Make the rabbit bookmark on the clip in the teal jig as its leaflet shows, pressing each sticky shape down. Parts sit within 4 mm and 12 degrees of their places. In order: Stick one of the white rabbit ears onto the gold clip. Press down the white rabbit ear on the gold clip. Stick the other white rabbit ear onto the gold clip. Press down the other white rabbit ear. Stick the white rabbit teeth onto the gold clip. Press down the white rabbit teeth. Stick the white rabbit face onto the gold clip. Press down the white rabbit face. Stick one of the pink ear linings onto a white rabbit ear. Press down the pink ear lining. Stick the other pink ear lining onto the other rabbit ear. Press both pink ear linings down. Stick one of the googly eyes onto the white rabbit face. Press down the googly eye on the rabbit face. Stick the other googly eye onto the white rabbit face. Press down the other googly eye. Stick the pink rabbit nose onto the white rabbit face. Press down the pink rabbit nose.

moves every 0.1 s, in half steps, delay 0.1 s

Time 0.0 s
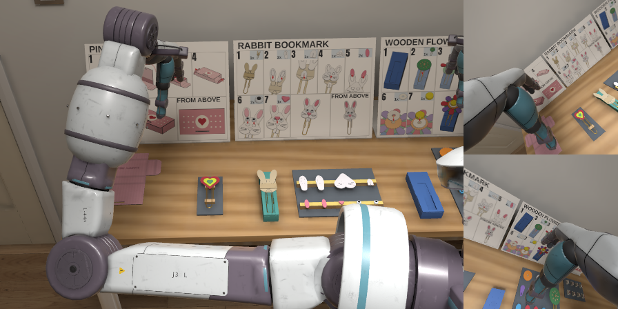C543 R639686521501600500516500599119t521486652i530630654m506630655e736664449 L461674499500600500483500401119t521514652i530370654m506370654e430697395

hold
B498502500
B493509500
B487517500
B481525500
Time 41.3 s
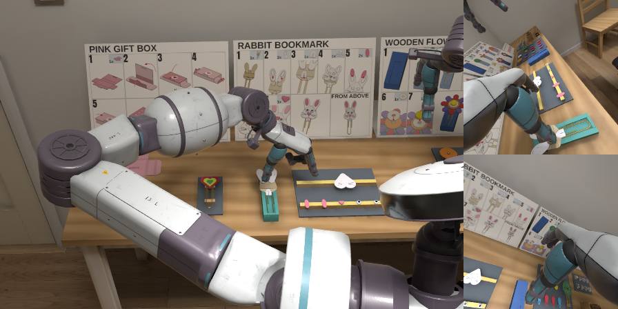C543 R614686508501600500516500599119t521486652i530630654m506630655e712664436 L536738496499600500401499489078t523510653i522376655m509446593e422667428

hold
hold
L506500500t500491501i499503500
L511500502500502500500t500487502i499507500
L518502502t500486501i500509500
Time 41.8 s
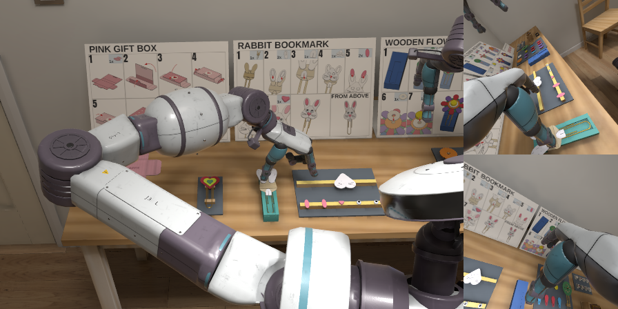C543 R614686508501600500516500599119t521486652i530630654m506630655e712664436 L537738496500600500401499489075t522508652i522380656m509446593e422667428

L523502504500502500500t500488501i500507499
L527502504500502500500t500489500i500507499
L532500505502502499500t500489500i500508500e516496524
L536500505502502499500t500490500i500510500
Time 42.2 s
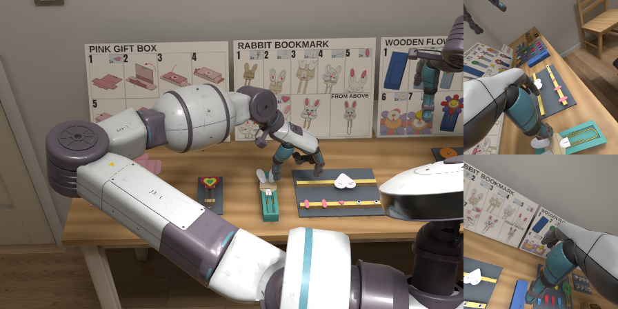C543 R614686508501600500516500599119t521486652i530630654m506630655e712664436 L541739496499600500400499490055t522493653i522390655m509446593e425665432

L540502504500502500500t500490500i500511500
L543502505500502500500t500491500i500511500
L545502506499502498500t499491500i500510500
L545502506499502498500t500493500i500505500
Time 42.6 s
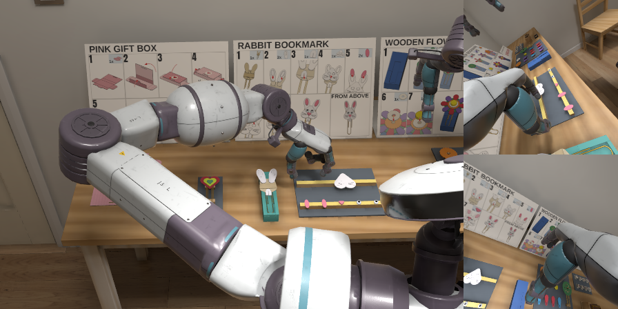C543 R614686508501600500516500599119t521486652i530630654m506630655e712664436 L550739497499600500400499492036t522481653i522404655m509446593e430663439

L545502506500502500500t500498500i500504500
L547502505502502499500t500502500i500502500
L547504505502502499500t500495499i501509499m500500498
L545506504500502500500t500499500i500501500m499500500
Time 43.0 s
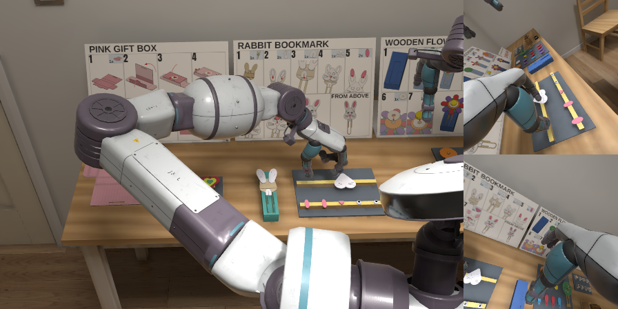C543 R614686508501600500516500599119t521486652i530630654m506630655e712664436 L559739499499600500400499493030t521478653i522409655m509446593e436659446

L543506505500504500500t500498500
L543506505m500500501
L541508506
L534508506501502497500i500499500
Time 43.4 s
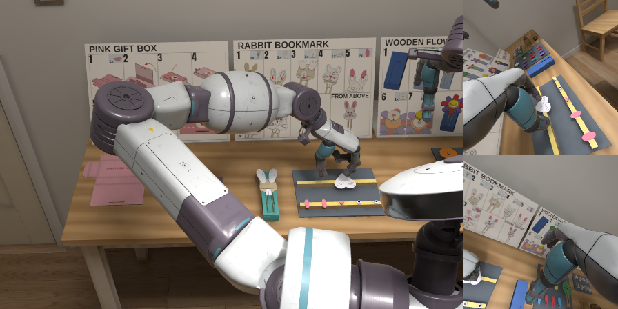C543 R614686508501600500516500599119t521486652i530630654m506630655e712664436 L568741500499600500400499495027t521475653i522410655m508446593e444657453

L529510504
L523510504500502500500
L520510503500502500500
L516510502
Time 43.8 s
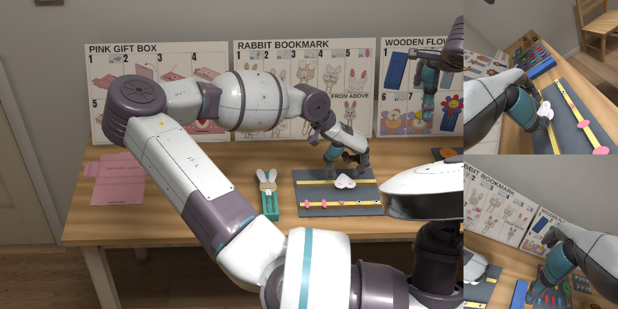C543 R614686508501600500516500599119t521486652i530630654m506630655e712664436 L574743501499600500400499497027t521475653i522409655m509446593e449657458

L511508500
hold
L502502499
L500500500500502500500
hold
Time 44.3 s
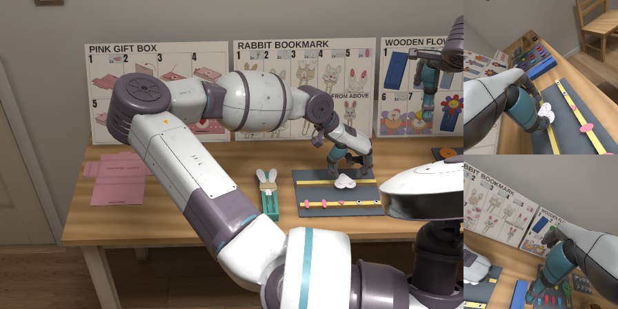C543 R614686508501600500516500599119t521486652i530630654m506630655e712664436 L576744501500600500400500497027t521475653i522409655m509446593e451657459

L500500500
hold
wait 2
L500508500
L498516501
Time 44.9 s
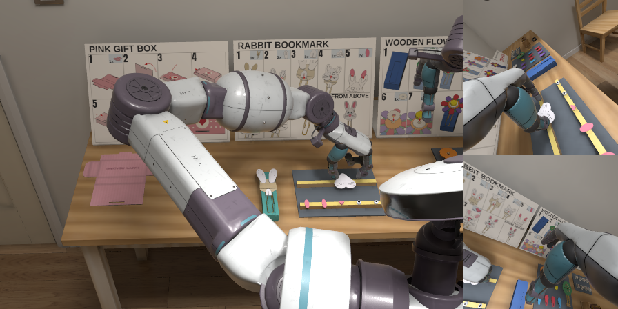C543 R614686508501600500516500599119t521486652i530630654m506630655e712664436 L576744501500600500400500498027t521475653i522409655m509446593e451657460

L498522501
L500520500
L500516500
L500510500
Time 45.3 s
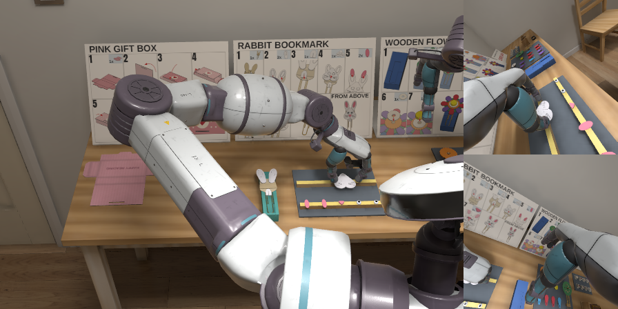C543 R614686508501600500516500599119t521486652i530630654m506630655e712664436 L576748501500600500400500498027t521475653i522409655m509446593e451658460

hold
L499502498
Lt500496500i500504500
Lt500495500i500506500
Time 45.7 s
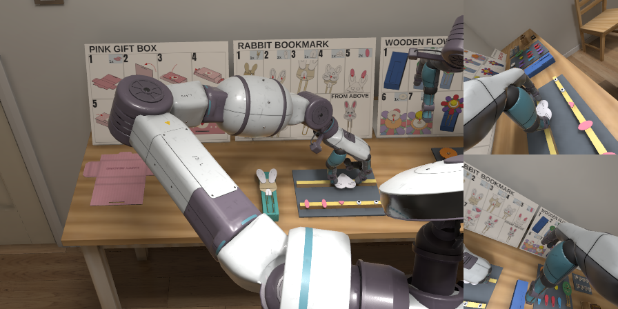C543 R614686508501600500516500599119t521486652i530630654m506630655e712664436 L576749501500600500400500498027t521475653i522409655m509446593e451659461

Lt500495500
Lt500495500i501506500
Lt500495500i501506500
Lt500499500i501506500
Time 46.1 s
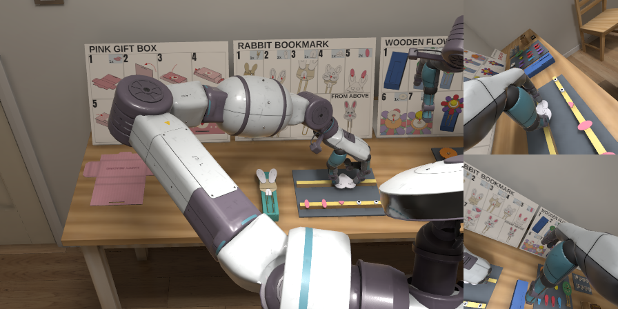C543 R614686508501600500516500599119t521486652i530630654m506630655e712664436 L576749501500600500400500498020t521470653i522414655m509446593e451659460

Lt500500499i500506500
Lt500496499i500504499
Lt501492499i501507498m500500496
hold
Lm500500496
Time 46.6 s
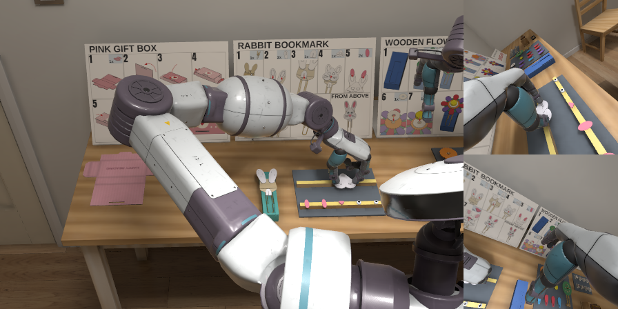C543 R614686508501600500516500599119t521486652i530630654m506630655e712664436 L576749501500600500400500498019t521470653i523417655m509446592e451659460

Lm500500496
Lm500500496
hold
Lm500500496
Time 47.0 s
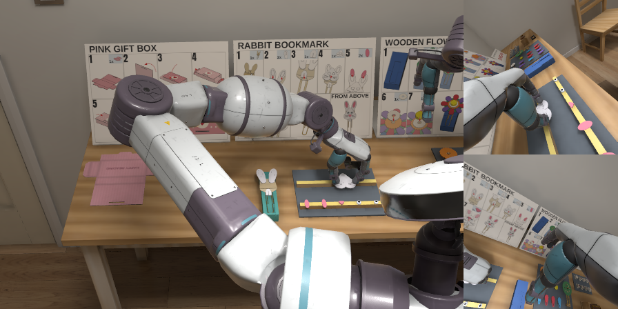C543 R614686508501600500516500599119t521486652i530630654m506630655e712664436 L576749501500600500400500498018t521470654i523417655m509445586e451659460

L500502500
L500498500
L500492500m500499498
L500484500
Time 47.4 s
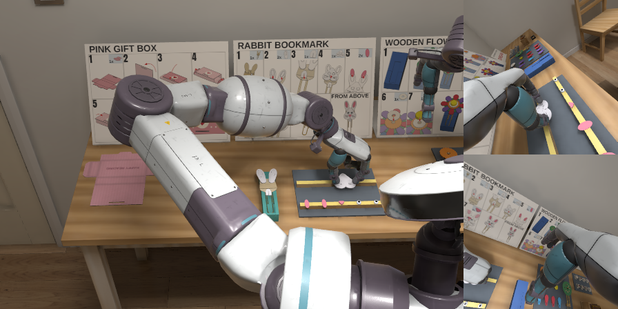C543 R614686508501600500516500599119t521486652i530630654m506630655e712664436 L576749501500600500400500498018t521470654i523417655m509445582e451659460

L494476500
L480468499
L458464497500498500500
L431468492
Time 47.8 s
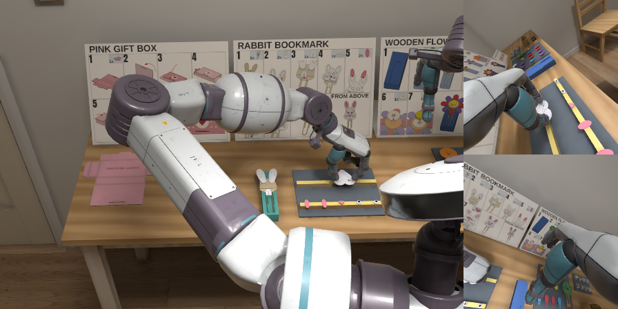C543 R615686508501600500516500599119t521486652i530630654m506630655e712664436 L574744501500600500400500498019t521470654i523417655m509444581e449657458

L408478490
L396486491e423536429
L391494491e423538423
L389500491e429538420
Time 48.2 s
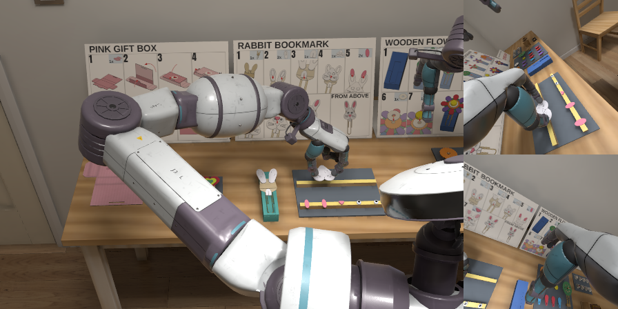C543 R614686508501600500516500599119t521486652i530630654m506630655e712664436 L557739499500600500400500497019t521470654i523417655m509444581e436661446

L394504492498498501500
L400508491
L415510492
L435510493
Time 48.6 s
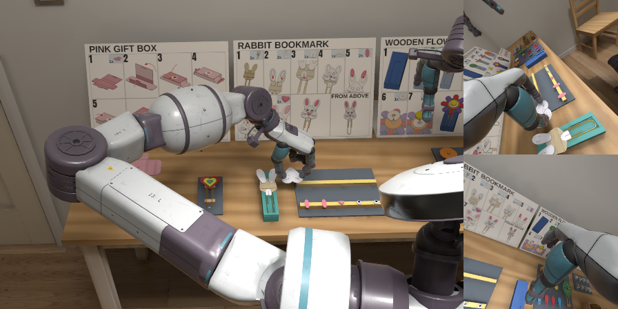C543 R614686508501600500516500599119t521486652i530630654m506630655e712664436 L536739497501600500400501496019t521470654i523417655m509444581e423669430

L458510497
L478508500
L492504501
hold
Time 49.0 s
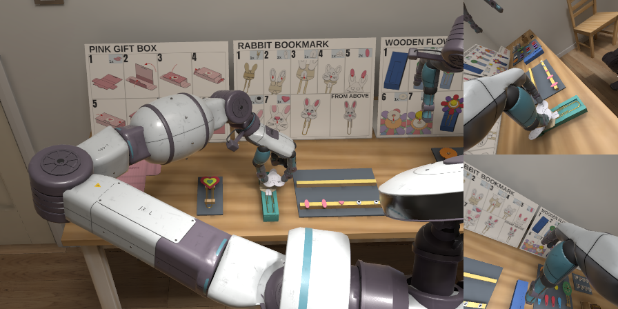C543 R614686508501600500516500599119t521486652i530630654m506630655e712664436 L526741496501600500400501496019t521470654i523417655m509444581e418672423

L500500500501500502500
L500500500
hold
hold
L492506501
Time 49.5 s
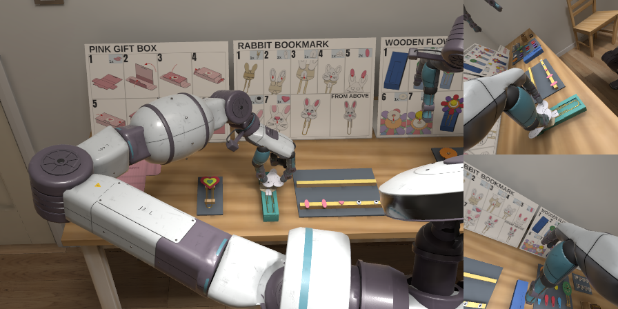C543 R614686508501600500516500599119t521486652i530630654m506630655e712664436 L526741496500600500400500496019t521470654i523417655m509444581e418672423

L485514499
L484520498
L489520498
L496518500
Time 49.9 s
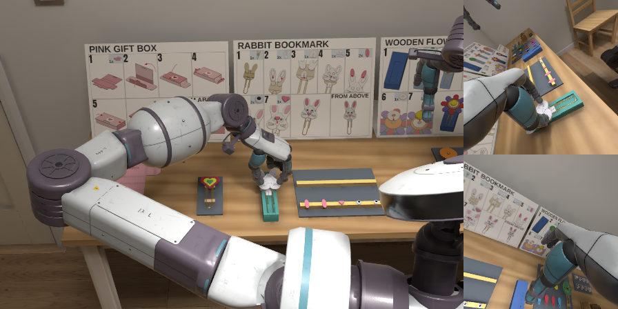C543 R614686508501600500516500599119t521486652i530630654m506630655e712664436 L523744496500600500400500496019t521470654i523417655m509444581e417673422

L498514501
Lt500495499i500504499m500500502
Lt500499499i500499499m500503505
Lt500502500i499495500m500503508
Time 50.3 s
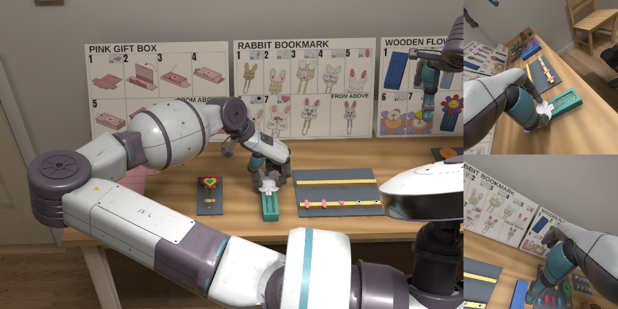C543 R614686508501600500516500599119t521486652i530630654m506630655e712664436 L523746496500600500400500496019t521470654i523417655m509445582e417674421

Lt500503500m500500509
Li499495500
Lm500500503
Li500499500m500500502
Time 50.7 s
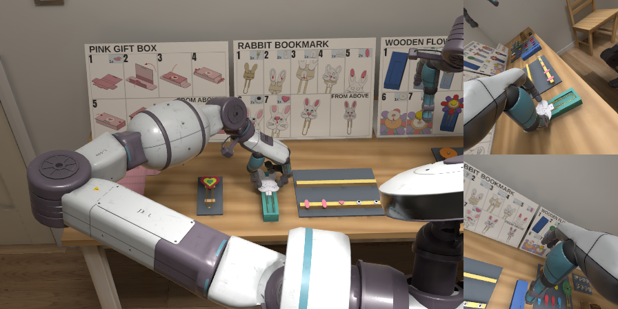C543 R614686508501600500516500599119t521486652i530630654m506630655e712664436 L523746496500600500400500496023t521472653i522411655m509446592e417674421

Li500501500
L500494500
L496488500
L477488502
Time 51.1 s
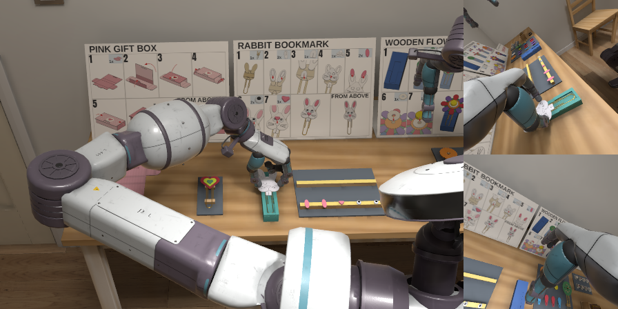C543 R614686508501600500516500599119t521486652i530630654m506630655e712664436 L523746496499600500400499496023t521472653i522411655m509446593e417674421

L457494506
L457500506
L471506503
L487510501
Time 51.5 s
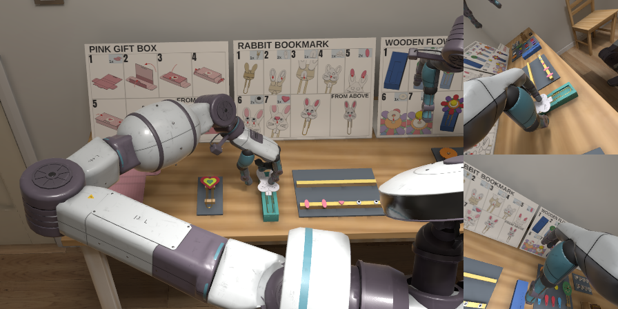C543 R614686508501600500516500599119t521486652i530630654m506630655e712664436 L516745497500600500400500496023t521473653i522411655m509446593e415675417

L496512501
hold
hold
hold
hold
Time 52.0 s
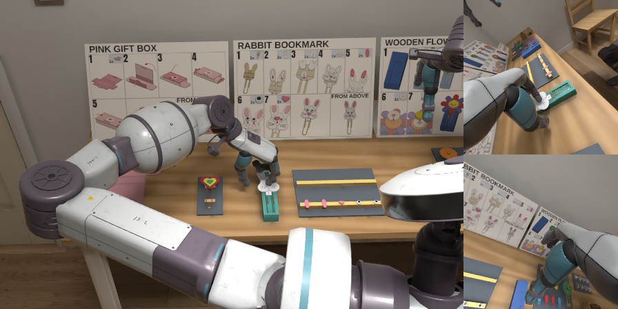C543 R614686508501600500516500599119t521486652i530630654m506630655e712664436 L515746497500600500400500496023t521473653i522412655m509446593e415676417

hold
L506490498
L516474496
L537462490
L556464485
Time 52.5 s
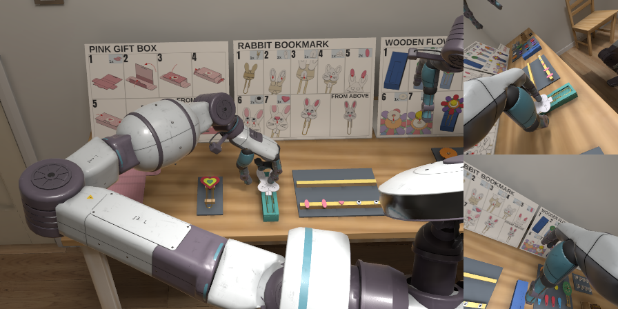C543 R614686508501600500516500599119t521486652i530630654m506630655e712664436 L517743496500600500400500496023t521473653i522412655m509446593e415675417

L560476483e512488525
L548488486e510490520
L525498492e507496512
hold
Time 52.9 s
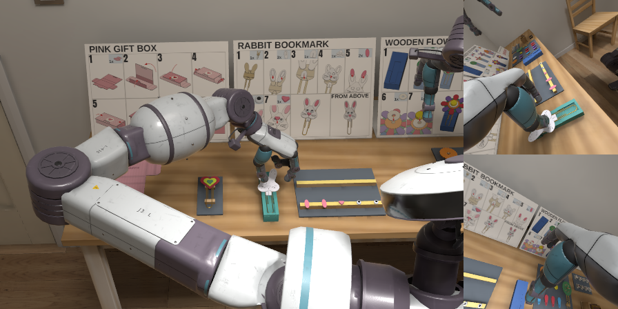C543 R615686508501600500516500599119t521486652i530630654m506630655e712664436 L527738493499600500400499496023t521473653i522412655m509446593e418672422

L500500500
hold
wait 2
Lt500501500i500498500
Lt500509502i499488502
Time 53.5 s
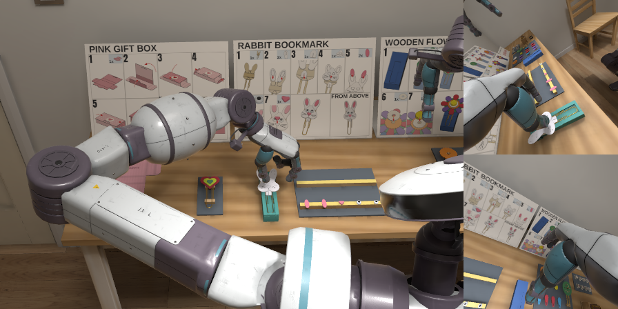C543 R614686508501600500516500599119t521486652i530630654m506630655e712664436 L528738493499600500400499496023t521473653i522412655m509446593e418672422

Lt500524502i499476502
Lt501531500i500466498
Lt501531496i501473496
Lt500519496i500484496
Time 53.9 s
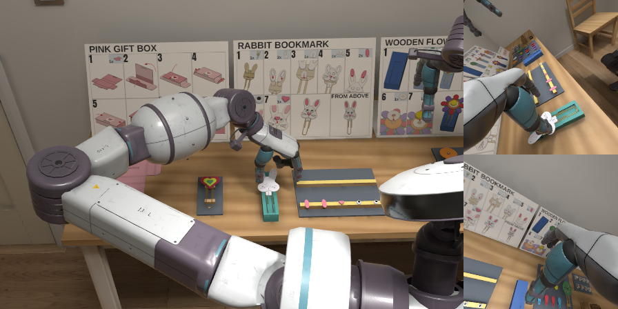C543 R614686508501600500516500599119t521486652i530630654m506630655e712664436 L528738493500600500400500496058t521495656i521387656m509446593e418672422

Li500494498
hold
hold
hold
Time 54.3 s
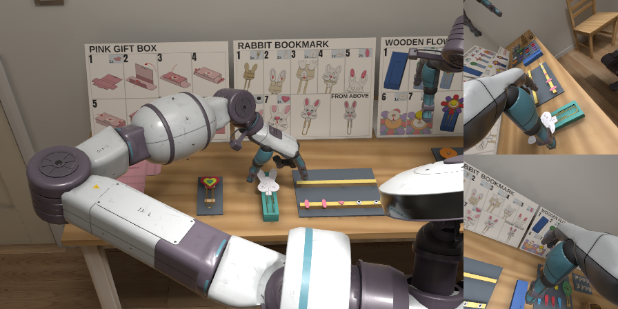C543 R614686508501600500516500599119t521486652i530630654m506630655e712664436 L528738493500600500400500496085t521513652i522371652m509446593e418672422

L504500499t500492501i500510502
L506500498t500489501i500513502
L509500496t500487501i500514501
L512502498t500489500i500511500
L514502497t500489500i500511500
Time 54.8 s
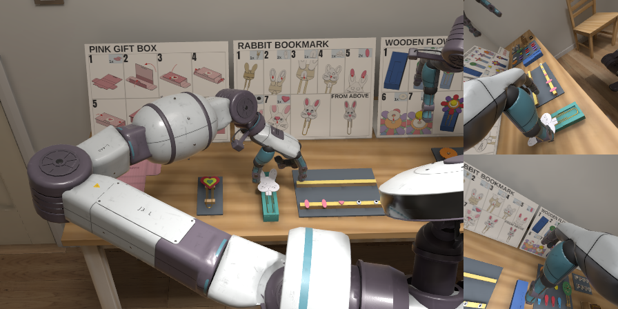C543 R614686508501600500516500599119t521486652i530630654m506630655e712664436 L529738493499600500400499496064t521501653i522386654m509446593e418672422

L514502497t500489500i500511497
L515502494t500490497i500511491
L517502494t501490490i502510486
L519504493t503489483i503508485
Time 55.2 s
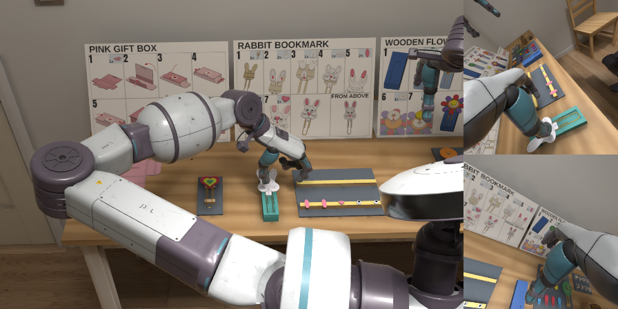C543 R614686508501600500516500599119t521486652i530630654m506630655e712664436 L532739492499600500400499496042t522487651i522402648m509446593e419671424

L519504495500498500500t502492484i502508490
L521506494t501493490i502509495
L523506493t500492496i501510499
L525506492t500490499i501510500
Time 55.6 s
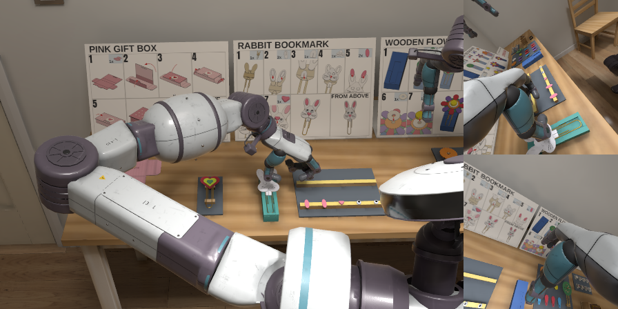C543 R614686508501600500516500599119t521486652i530630654m506630655e712664436 L536740491499600500400499495025t524475634i525413635m509446593e420670426

L527506492i500505500
L527506492t500495500i500505500
L527508492t500494500i500503500
L528508494t500502499i500502499
